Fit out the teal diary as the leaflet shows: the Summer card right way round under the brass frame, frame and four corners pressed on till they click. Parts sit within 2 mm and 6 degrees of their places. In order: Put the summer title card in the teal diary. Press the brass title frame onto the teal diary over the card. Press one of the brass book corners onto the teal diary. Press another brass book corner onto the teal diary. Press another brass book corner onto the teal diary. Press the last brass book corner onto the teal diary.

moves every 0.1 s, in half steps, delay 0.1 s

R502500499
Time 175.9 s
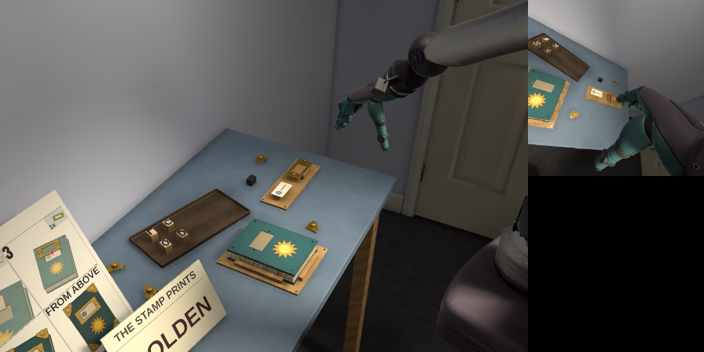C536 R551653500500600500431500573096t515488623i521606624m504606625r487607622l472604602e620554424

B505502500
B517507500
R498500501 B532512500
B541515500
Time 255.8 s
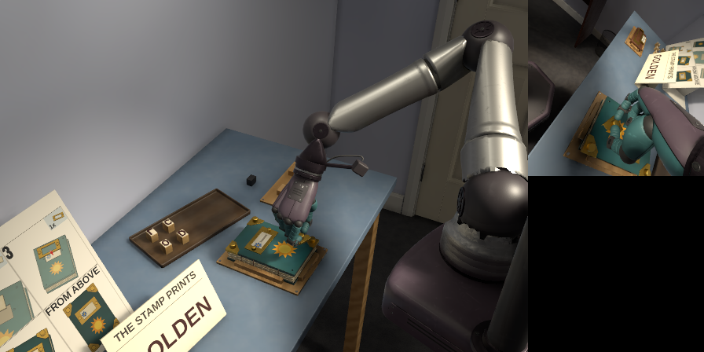C536 R519702472502599511454510412003t517534606i518558609m507545563r490543556l478542551e607608505

R484508430506426499500e413530515
R485518439504436500500
R489532455503454501500
R493540474503472501500
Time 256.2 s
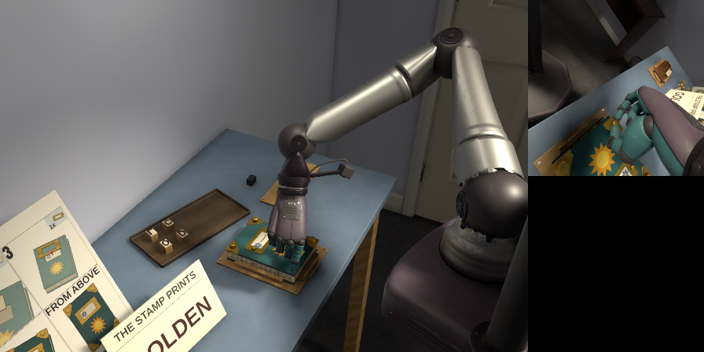C536 R516704462497599514493513401003t517534606i518558609m507545563r490543556l478542551e593612508

R498532485
R500518493500494500500
hold
R502502499
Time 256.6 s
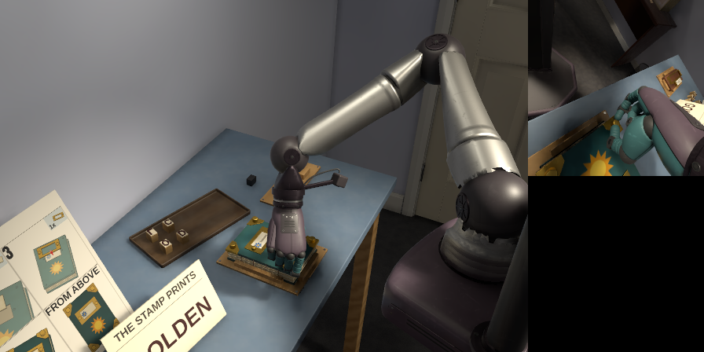C536 R515708459496599514502514401003t517534606i518558609m507545563r490543556l478542551e587616509

hold
hold
R501504497504502502500
R501510495508502505500
R501512495508502505500
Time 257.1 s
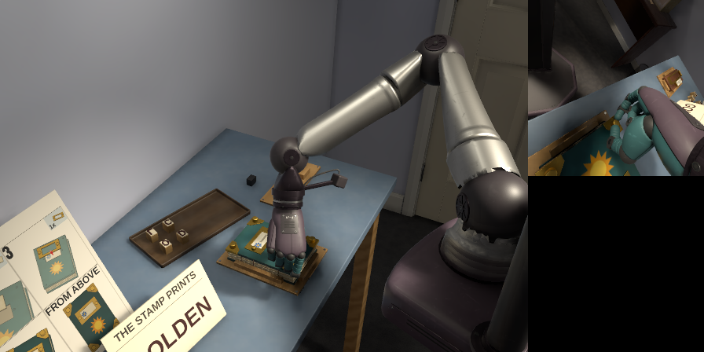C536 R515709459496599514502514401003t517534606i518558609m507545563r490543556l478542551e587616509

R502510496
R501508502
R500504504
R499502505498500501500
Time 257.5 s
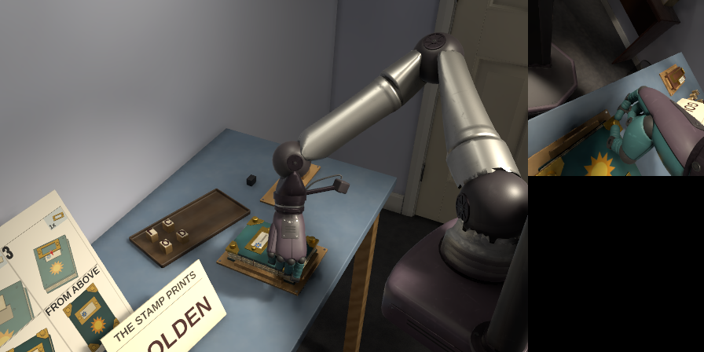C536 R515711459494598517500517401003t517534606i518558609m507545563r490543556l478542551e586615509

R499502505496500500500
R498502508492500498500
R498502508486500497500
R500502507483500494500
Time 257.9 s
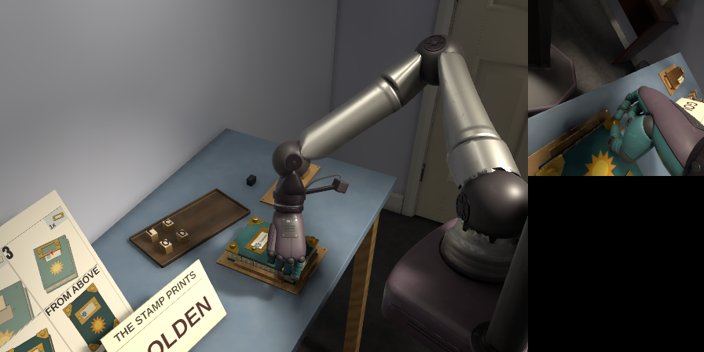C536 R515711459494599516500516401003t517534606i518558608m507545563r490543556l478542551e587617509

R500502504481500495500
R499504503483500494500
R501504502484500496500
hold
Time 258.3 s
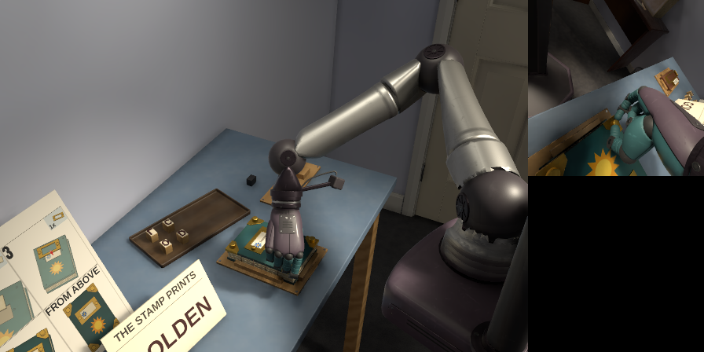C536 R515712460497600506501506400002t517534606i518558609m507545563r490543556l478542551e588622511

hold
R500502500
R500502500499500498500t502506498i502493496
hold
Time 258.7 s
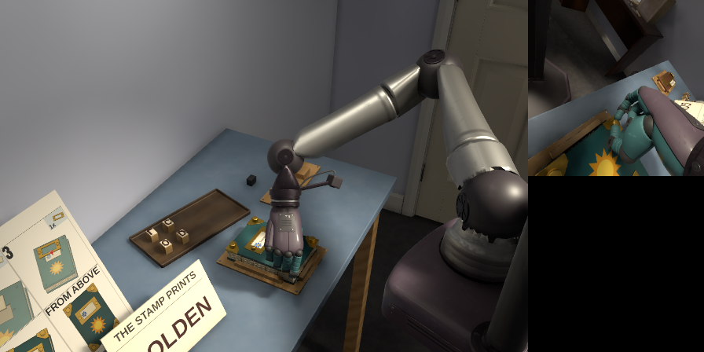C536 R515712460498600501501501400002t517534606i518558608m507545563r490543556l478542551e589625511

hold
R503508501
R503514501
R503518501
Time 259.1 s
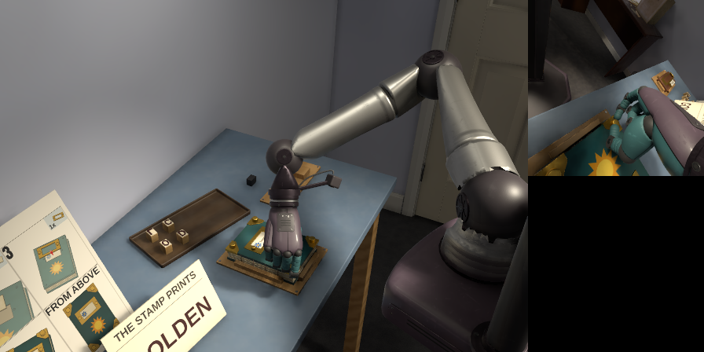C536 R514712460499600500501500400003t518534606i519558608m507545563r490543556l478542551e588625511

R503520501
R503520501
hold
R503510501
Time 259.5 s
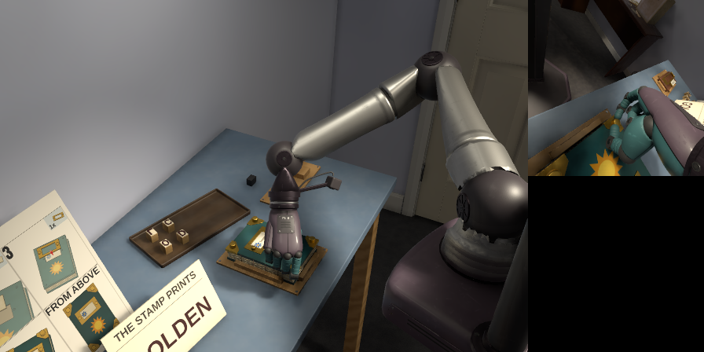C536 R514713460499600500501500400003t518534606i520558607m507545563r490543556l478542551e588626511

R503502498
R503496498
R503492498t500506498i500493498
R503490498
R503488498
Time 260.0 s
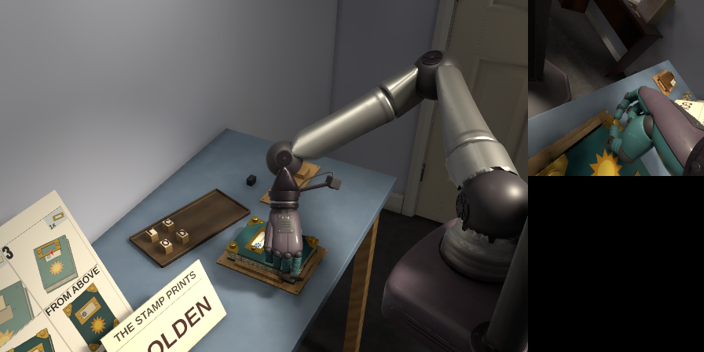C536 R514713460499600500501500400003t518534606i519558608m507545563r490543556l478542551e588625511

hold
hold
hold
hold
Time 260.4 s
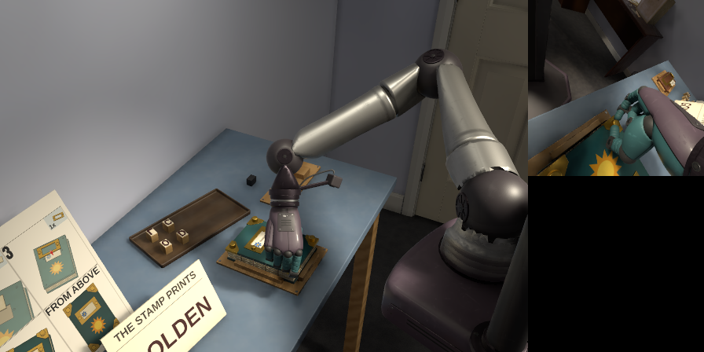C536 R515712460499600500501500400003t518533607i518557608m507545563r490543556l478542551e588625511

R501500497t500505497i501495497
R501504497t500502499i500498499
R501502497t500499500i500501500
R502494499t500497500i500503500
R503472501500502500500t500494500i500506500e511488498
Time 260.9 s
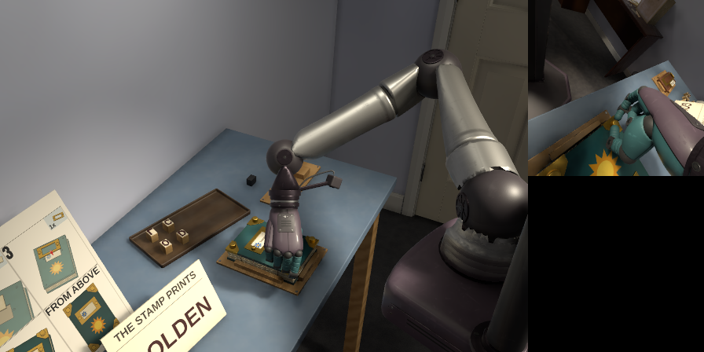C536 R515712460499600500501500400004t518533607i518558609m507545563r490543556l478542551e588625511

R502448503500506500500t499484500i498518499m500499505r500498504l500498504e521478497
R501428521500524500500t499488501i498515499m500498507r500499504l500499503
R499420540500544500500i498510499m500499508r500498507l501498506
R497430560500564500500t499499499m500500506r500500504l500499503
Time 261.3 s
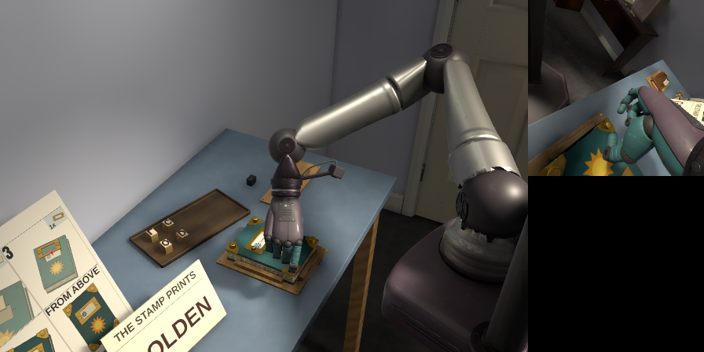C536 R515704461499600500494500400025t517519607i517574608m507544568r490542559l478541554e591622511

R497444572500576500500m500500505r500500504
R495456578500582500500t500501499r500500502l500500502
R496462582500586500500r500500502
R496464582498586501500e565448468
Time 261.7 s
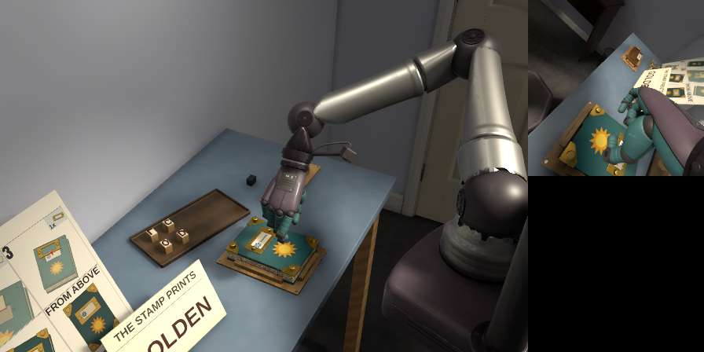C536 R514696471499600501460501408025t516519606i516575608m507544574r490541564l478539557e603613508

R496464582498588501500r500499501l501500502e557442463
R496464582498588501500r500499501e545434459
R496464582500586500500e529424452
R496464579500584500500r500500501e516418449
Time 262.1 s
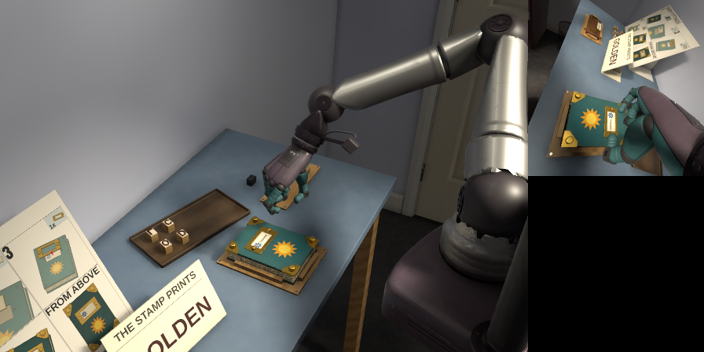C536 R513690486500600500419500442025t516520606i516575608m507544574r490540565l479539559e613603502

R496466575501580502500
R496468568501574502500
R497472560501566502500
R498476550501554502500
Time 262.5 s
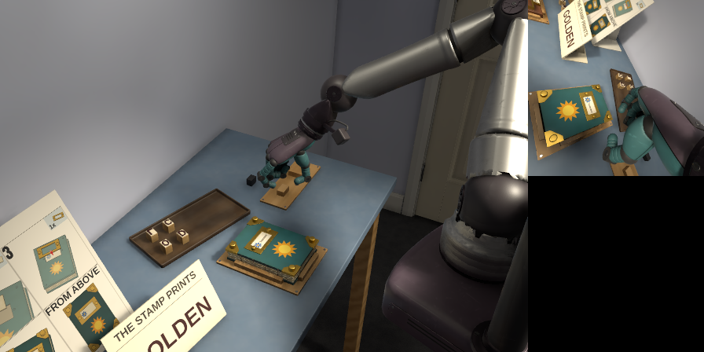C536 R512684498500600500402500481025t516520606i516575608m507544574r490540566l479539560e614590494

R498480539500542500500
R499486526500528500500
hold
hold
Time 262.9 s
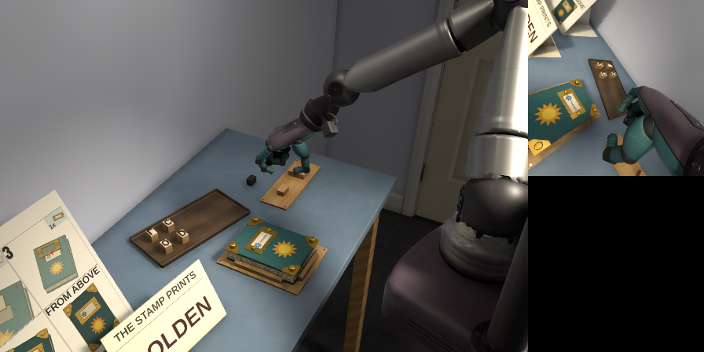C536 R511682504500600500400500504025t516520606i516575608m507544574r490540566l479539560e610581487

hold
hold
hold
hold
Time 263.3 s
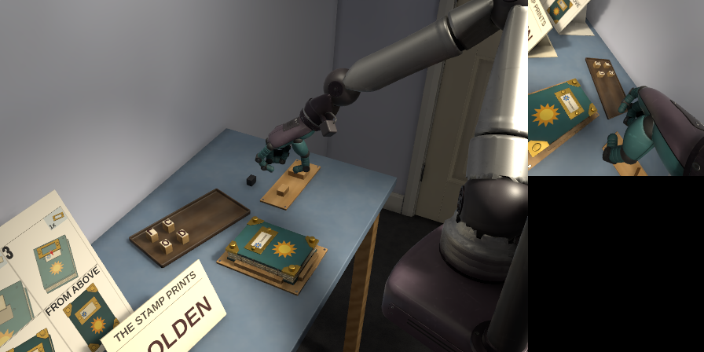C536 R511681505500600500400500506025t516520606i516575608m507544574r490540566l479539560e610580487

hold
hold
hold
hold
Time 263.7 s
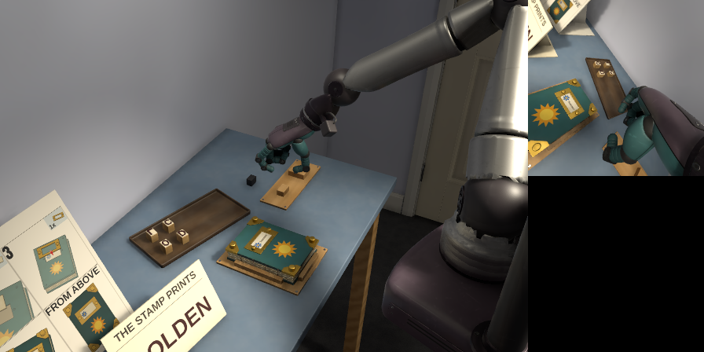C536 R511682504500600500400500505025t516520606i516575608m507544574r490540566l479539560e610580487

done
